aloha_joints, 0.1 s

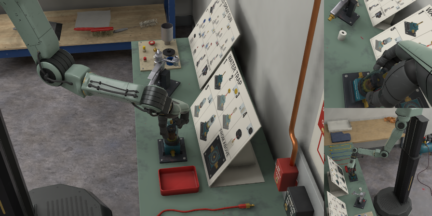R joints 36 13 78 36 -84 -79, 537 -182 111, -1 0 -100, 74 67 -1, 53, tips 19 20 149, 31 92 150, 8 92 150, -13 48 79. Torso joints 825. Camera 261 -1350 1226, 16 75 -65, 97 -23 -3
[0.631, 0.235, 1.354, 0.626, -1.470, -1.386, 0.46, 0.019, 0.020, 0.149, 0.031, 0.092, 0.150, 0.008, 0.092, 0.150, -0.013, 0.048, 0.079, 0.825]

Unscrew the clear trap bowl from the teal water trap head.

[0.614, 0.123, 1.495, 0.562, -1.289, -1.081, 0.46, 0.019, 0.020, 0.149, 0.031, 0.093, 0.150, 0.008, 0.092, 0.150, -0.013, 0.048, 0.079, 0.825]
